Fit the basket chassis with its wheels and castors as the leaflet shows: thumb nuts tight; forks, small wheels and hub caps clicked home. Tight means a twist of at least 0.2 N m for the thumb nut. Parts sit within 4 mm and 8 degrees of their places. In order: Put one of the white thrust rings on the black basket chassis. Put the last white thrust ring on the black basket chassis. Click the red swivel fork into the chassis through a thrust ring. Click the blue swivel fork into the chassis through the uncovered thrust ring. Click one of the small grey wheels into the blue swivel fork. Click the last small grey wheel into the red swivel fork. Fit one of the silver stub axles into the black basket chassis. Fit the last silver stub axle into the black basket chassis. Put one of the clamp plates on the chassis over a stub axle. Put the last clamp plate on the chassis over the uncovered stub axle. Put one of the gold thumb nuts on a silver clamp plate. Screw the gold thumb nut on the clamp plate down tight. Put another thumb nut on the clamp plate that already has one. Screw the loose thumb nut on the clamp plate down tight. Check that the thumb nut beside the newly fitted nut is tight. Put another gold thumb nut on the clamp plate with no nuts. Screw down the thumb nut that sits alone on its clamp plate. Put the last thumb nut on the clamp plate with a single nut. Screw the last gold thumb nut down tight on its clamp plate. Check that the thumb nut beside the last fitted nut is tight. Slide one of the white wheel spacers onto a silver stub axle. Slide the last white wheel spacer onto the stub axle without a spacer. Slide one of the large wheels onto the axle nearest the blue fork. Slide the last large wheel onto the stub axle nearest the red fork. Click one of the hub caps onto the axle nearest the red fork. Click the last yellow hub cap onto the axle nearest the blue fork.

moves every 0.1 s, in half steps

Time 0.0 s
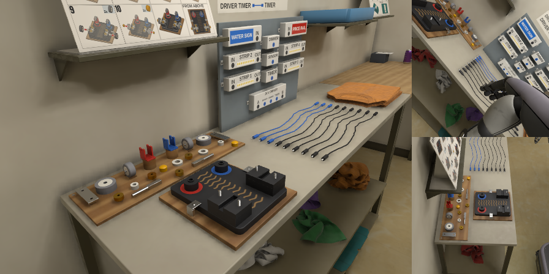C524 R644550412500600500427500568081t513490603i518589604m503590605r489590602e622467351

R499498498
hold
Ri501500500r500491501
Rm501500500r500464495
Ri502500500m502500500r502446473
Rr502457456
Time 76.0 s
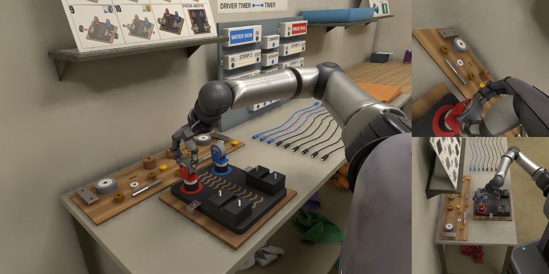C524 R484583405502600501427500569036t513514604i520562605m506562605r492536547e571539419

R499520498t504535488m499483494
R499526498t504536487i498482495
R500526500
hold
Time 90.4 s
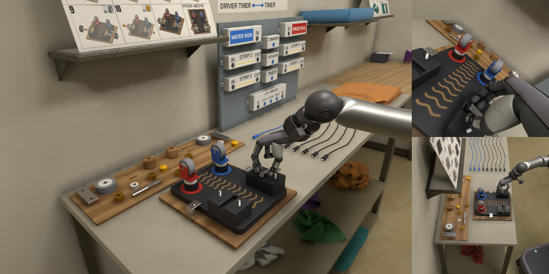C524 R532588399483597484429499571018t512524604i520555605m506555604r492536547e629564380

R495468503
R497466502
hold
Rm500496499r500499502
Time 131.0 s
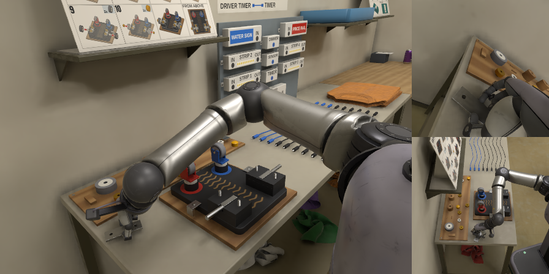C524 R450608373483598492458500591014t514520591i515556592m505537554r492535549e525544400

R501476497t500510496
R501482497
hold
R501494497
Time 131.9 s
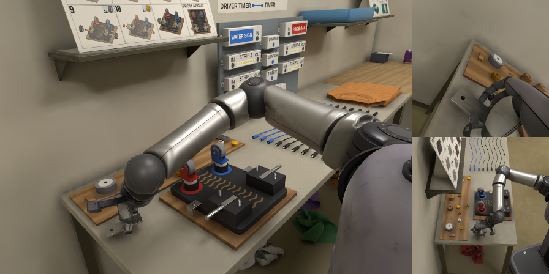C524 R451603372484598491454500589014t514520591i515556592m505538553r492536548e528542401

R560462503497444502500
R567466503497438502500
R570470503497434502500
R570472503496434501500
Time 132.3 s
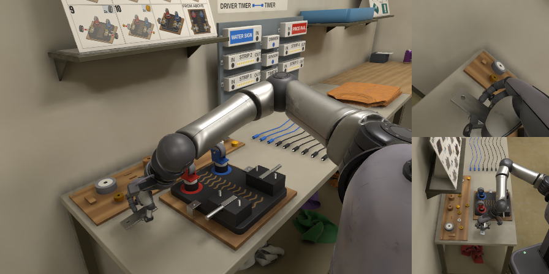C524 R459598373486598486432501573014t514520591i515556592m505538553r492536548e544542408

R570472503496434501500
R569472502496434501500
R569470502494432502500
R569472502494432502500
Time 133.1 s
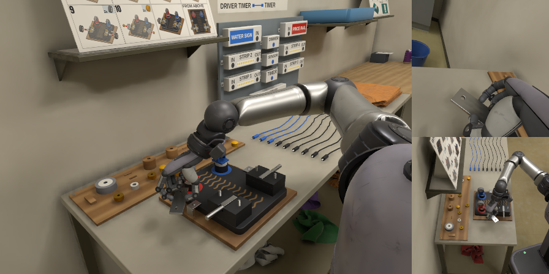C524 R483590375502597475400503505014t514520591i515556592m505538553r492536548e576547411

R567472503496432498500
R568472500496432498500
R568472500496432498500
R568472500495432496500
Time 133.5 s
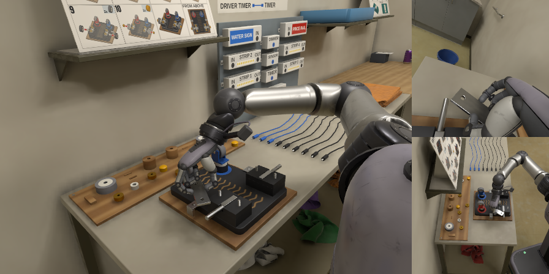C524 R494585375511596475405503470014t514520591i515556592m505538553r492536548e583549409

R568472500495432496500
R566476501497434495500
R560484500498440497500
R546506500498454497500
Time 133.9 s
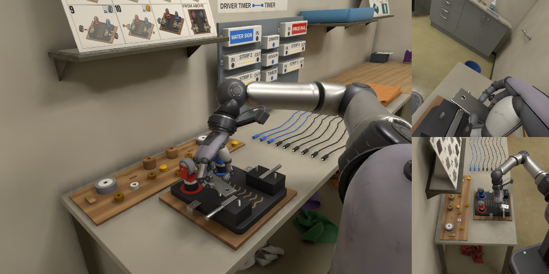C524 R505582376520596479421503439014t514520591i515556592m505538553r492536548e585550408

R532526500498468497500
R517530500
hold
hold
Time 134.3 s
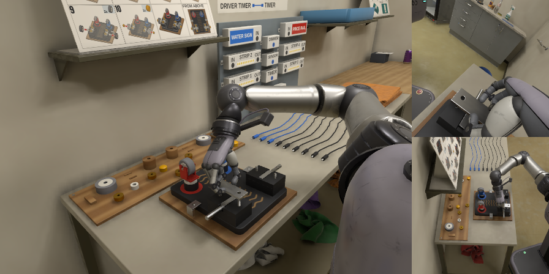C524 R509585376524595481430503429014t514520591i515556592m505538553r492536548e586551408

hold
hold
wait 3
R496500498
hold
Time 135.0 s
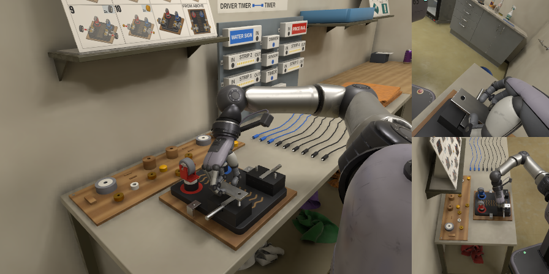C524 R509586376524595481430504429014t514520591i515556592m505538553r492536548e586551408

hold
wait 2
R500508500
R500516500498502501500
R500522500
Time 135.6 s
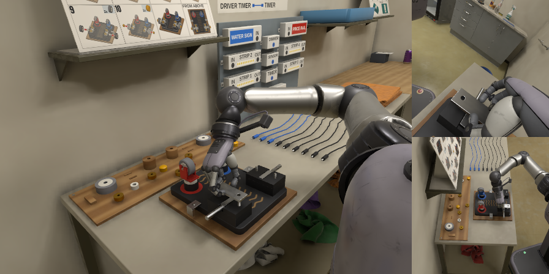C524 R508587376524595481430503429014t514520591i515556592m505538553r492536548e586551408

R499520498
R499514498
hold
hold
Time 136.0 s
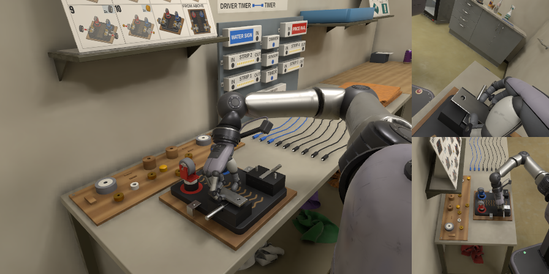C524 R508590376524595480429503429014t514520591i515556592m505538553r492536548e586551408

R499500498
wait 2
R499504498
R499510498
R499514498
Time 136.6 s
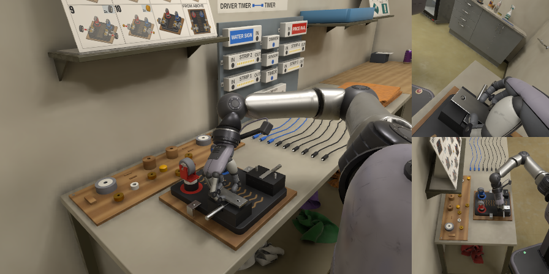C524 R508591376524595480429503429014t514520591i515556592m505538553r492536548e586551408

R499512498
R499508498
hold
hold
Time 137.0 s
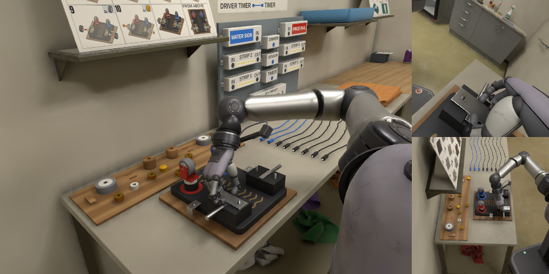C524 R508592376524595480429503429014t514520591i515556592m505538553r492536548e586552408

R500502500t501508496i501492497
Rt500503499i500497499
Rt500499500i500501500
Rt500497500i500502500
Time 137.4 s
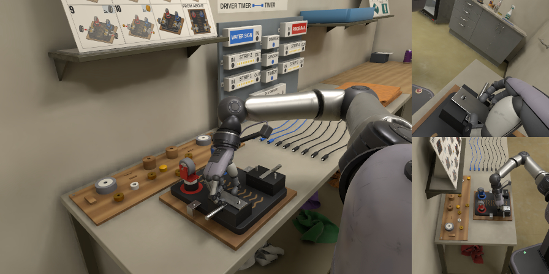C524 R509592376524595480429503429015t514520591i515557591m505538553r492536548e586552408

Rt499496500i500504500
Rt499495500i499505500
Rt499495500i499508500m500499504r500499503
Ri498508500m500500505r500499504
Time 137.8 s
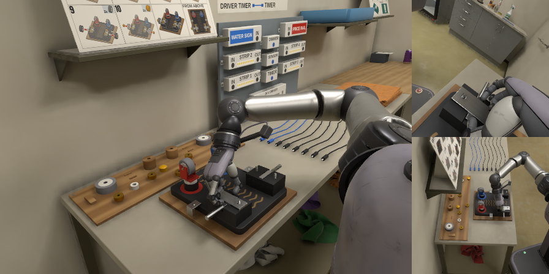C524 R509592376524595480429503429022t513515591i514561591m505538554r492535548e586552408

Rt500498499i499508500m500500505r500499505
Ri499506500m500500505r500499505
R499498498i500501500m500499504
R499484498i500498500m500499503
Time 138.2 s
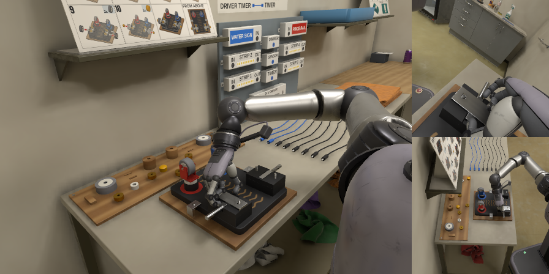C524 R509592376524595480429503429028t514513590i513569591m505537561r492534555e586552408

R499470498i500497500r500500501
R498458497m500500501
R499456496
R501466497
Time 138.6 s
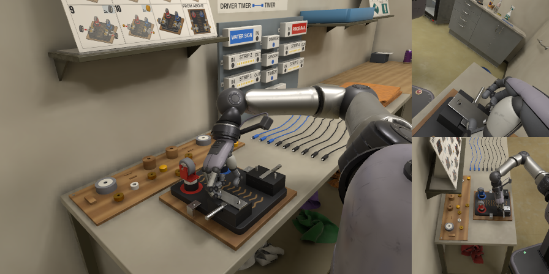C524 R508587376524595480429503429026t514513590i513566591m505536562r492534555e586551408

hold
hold
hold
hold
R500478529502524499500
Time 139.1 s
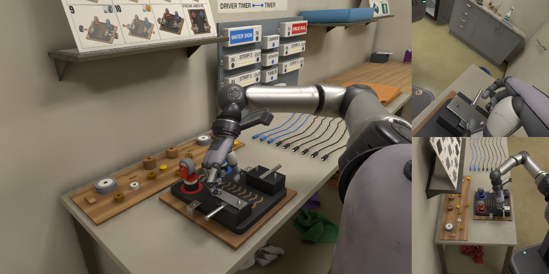C524 R509585376524595480429503429026t514513590i513566591m505536562r492534555e586551408

R501460562503550501500
R504448601504580502500
R505450625506600501500e561528473
R506454641506612501500t500502500i501497500e556524472
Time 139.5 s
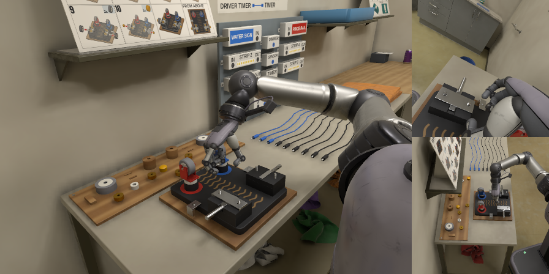C524 R508579389516596475410503457026t514513590i513566591m505537562r492534555e593554406

R507456645506618501500t500501500i500499500e550516473
R506462648506620501500t500503500i500497500e534514479
R506466648506620501500t500499500i500501500e524506486
R506476648506620501500
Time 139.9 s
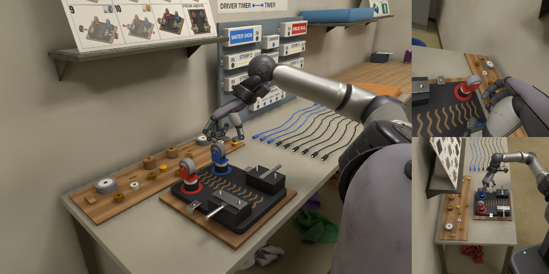C524 R509573409501596472401504511023t513515590i513564591m505537562r492534555e599556402

R505486646507620500500t500499500i500501500
R505498646506620498500
R503506646506620498500
R501518644505620497500
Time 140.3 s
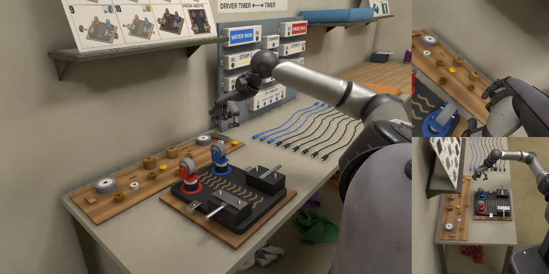C524 R509572435484597481433504574025t513514590i513565591m505537562r492534555e598555403

R501530644507620495500
R500540645505620494500
R500550645505620494500
R499556644505620494500
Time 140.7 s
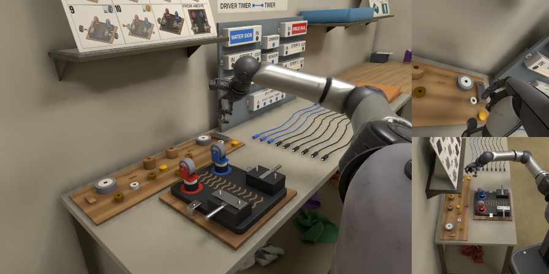C524 R509577458478597494491504600025t513514590i513565591m505537562r492534555e588551407

R499560641507618493500
R497556628507608493500
R497552613505596494500
R498550593504580495500
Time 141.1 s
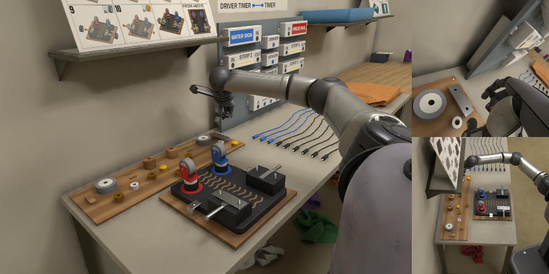C524 R509585478482598506543503590025t513514590i513565591m505537562r492534555e567546412

R498556564504556495500
R499558537505534497500
R498542516503518498500
R501524504
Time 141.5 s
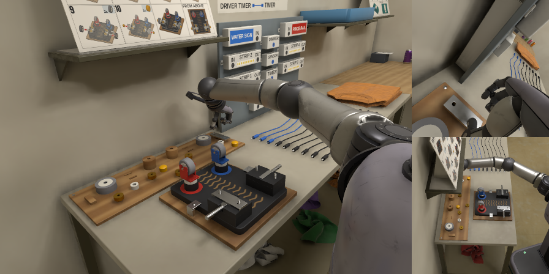C524 R509595489487598512569500572025t513514590i513565591m505537562r492534555e551548411

R500508500
hold
hold
hold
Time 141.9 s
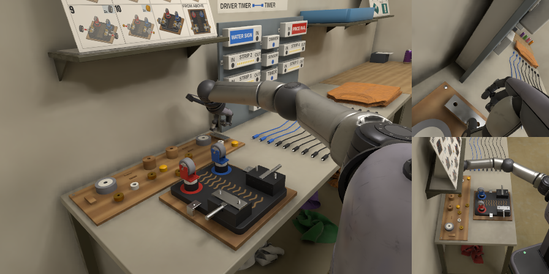C524 R509596489487598513570500571025t513514590i513565591m505537562r492534555e550548410

R499512496500496500500e508514502
R499528496500492500500t500502500i500497500m500500499r500500499
R499538496500492500500i500498500m500500501r500500501
R501538497i500498500m500500499r501500500
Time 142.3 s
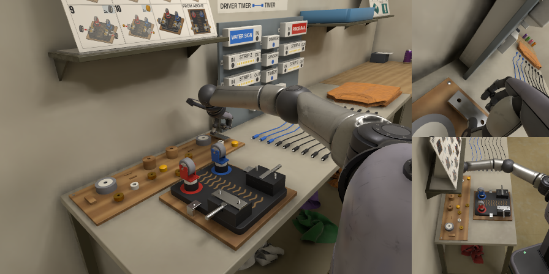C524 R508600489487598512568500574022t513515590i514563591m505536562r492534555e551550411

R499530498m500500501r500500501
R501522497t500501500i500498500m500500499r500500499
R499512498i500500501m500500501r499500500
R501506497i500501500
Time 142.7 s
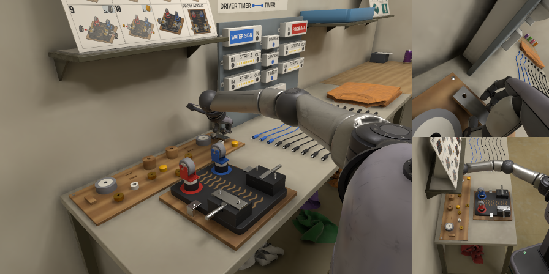C524 R508604489486598512567500574021t513516590i514562591m505536562r492534555e551552411

Ri500501500
Rt501504500i501495500
Rt501505500
hold
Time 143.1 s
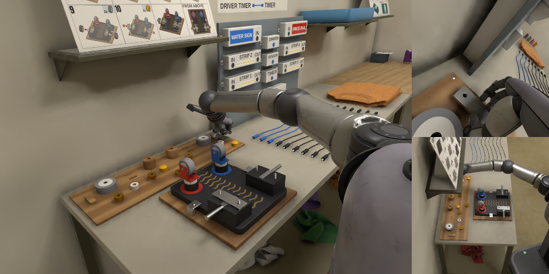C524 R508604489486598512567500574015t514520590i514558592m505536563r491534555e551552411

Ri500495500
Rt500499500i500499500
Ri500498499m500500499
Rt500502499i501497498m500500497r501500497
Rt500502499
Rt500504499i501496499m500500497
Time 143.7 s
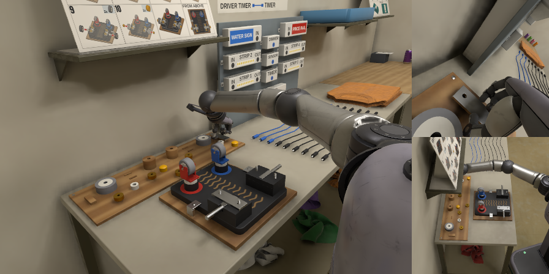C524 R508604489486598512567500574014t514520590i515557591m505537560r492534553e551552411

Ri500495499m500500497r500500498
Rr500500498
Rm500500497r500500498
Rr500500498
R501498497t500504498i501494498m500500498r500501498
R501492497t500507497i501492497m500501498
